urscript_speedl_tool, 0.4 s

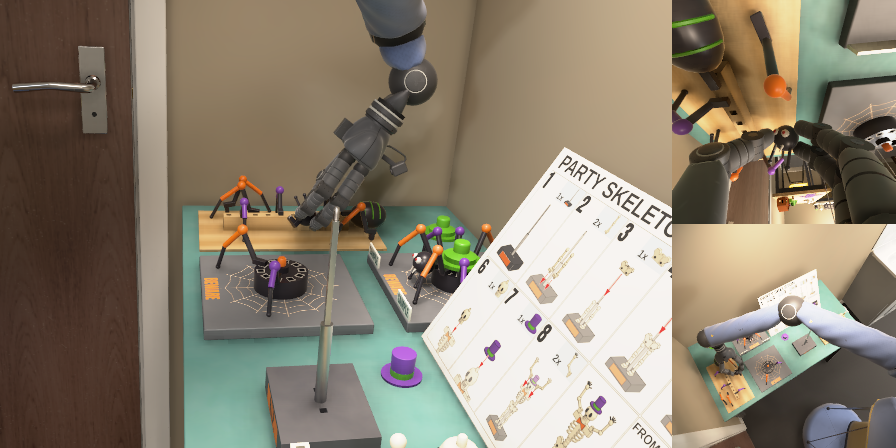R -7 412 1078, -55 82 -14, 9 -11 -99, 24, tips 0 -24 177, 15 22 178, -15 23 178. Base. Camera 1276, 3 37 93, 100 -8 0

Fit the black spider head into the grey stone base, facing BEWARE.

speedl(in_tool([-0.007, 0.003, -0.011, 0.00, 0.00, 0.00]), a=5)
rq_move(240)
set_thumb([0.000, 0.000, 0.000])
set_index([0.000, 0.000, 0.000])
set_middle([0.000, 0.000, 0.000])
set_base([0.000, 0.000, 0.000])
